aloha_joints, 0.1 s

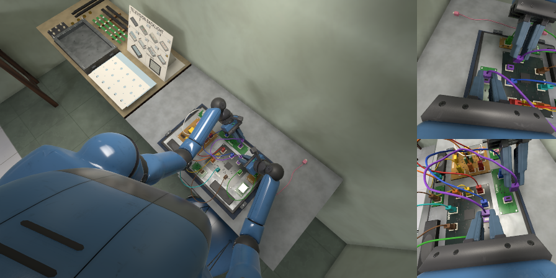R joints -20 10 91 42 -85 112, 474 84 105, 0 70 -71, 100 0 0, 17. L joints 13 20 77 45 -104 86, 549 164 105, 0 -71 -71, -100 0 0, 17. Torso joints 723. Base. Camera 153 -74 1155, 24 31 -92, 71 -71 -6
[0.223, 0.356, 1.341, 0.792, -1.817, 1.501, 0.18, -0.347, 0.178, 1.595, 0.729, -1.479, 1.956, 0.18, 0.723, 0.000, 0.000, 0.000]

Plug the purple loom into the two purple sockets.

[0.223, 0.353, 1.342, 0.792, -1.816, 1.499, 0.00, -0.348, 0.175, 1.595, 0.728, -1.476, 1.954, 0.00, 0.722, 0.000, 0.000, 0.000]
